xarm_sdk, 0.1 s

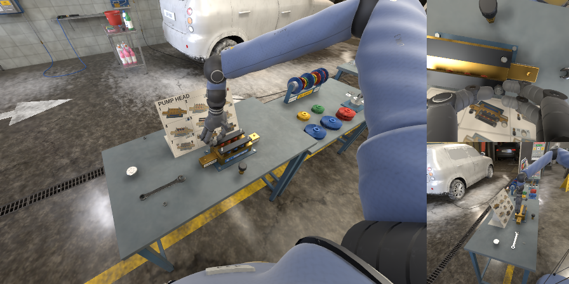R 681 -183 107, 0 0 -100, -37 93 0, 14, tips 0 -19 158, 15 18 160, -15 18 160. Base. Head -15 46. Camera 135 -26 696, 67 -18 -72, -26 -97 0
arm.set_servo_cartesian([681.3, -182.8, 106.6, 180.0, 0.2, -158.1])
arm.set_gripper_position(78)
arm.move_thumb(0.0, -18.9, 158.1)
arm.move_index(15.2, 17.7, 159.7)
arm.move_middle(-15.2, 17.6, 159.8)
base.move(0.0, 0.0, 0.0)
head.move(-14.9, 46.1)

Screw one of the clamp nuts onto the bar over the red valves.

arm.set_servo_cartesian([681.7, -182.6, 106.2, 179.9, 0.2, -133.6])
arm.move_thumb(0.0, -18.8, 158.1)
arm.move_index(15.2, 17.8, 159.6)
arm.move_middle(-15.2, 17.4, 159.7)
